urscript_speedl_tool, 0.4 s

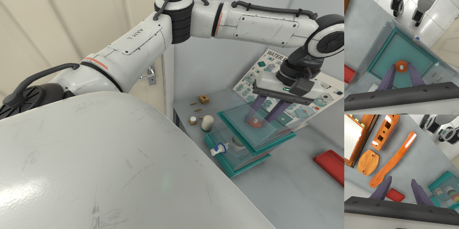R 497 310 -88, 13 98 17, -79 0 62, 67. L 291 339 267, 0 100 0, -92 0 39, 42. Base. Head 54 49. Camera 569, 0 75 66, 100 0 0

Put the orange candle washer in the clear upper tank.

speedl(in_tool([0.000, 0.000, 0.000, 0.00, 0.00, 0.00]), a=5) # right
rq_move(121) # right
speedl(in_tool([0.000, 0.000, -0.015, 0.00, 0.00, 0.00]), a=5) # left
rq_move(147) # left
set_base([0.000, 0.000, 0.000])
set_head([0.00, 0.00])
